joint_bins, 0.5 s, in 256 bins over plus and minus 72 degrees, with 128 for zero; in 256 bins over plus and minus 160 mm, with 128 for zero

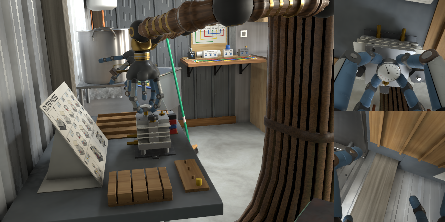R joints 93 80 -103 137 35 -77 8, 580 -506 198, 57 -29 -77, 67 71 22, 150, tips 0 -85 179, 146 0 157, 0 85 179, -146 0 157. L joints 14 89 -98 95 88 -82 -157, 634 -87 164, 0 0 -100, 53 -85 0, 49, tips 0 33 178, 34 1 178, 1 -35 179, -34 0 178. Torso joints 449. Base. Camera 1141 1104 484, -43 -86 -25, -89 46 -4

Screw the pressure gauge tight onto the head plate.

128 129 129 128 129 128 128 195 128 128 128 128 128 128 128 128 128 128 128 128 128 129 128 129 129 129 217 91 128 136 128 136 128 129 128 119 128 120 128 129 125 128 128 128
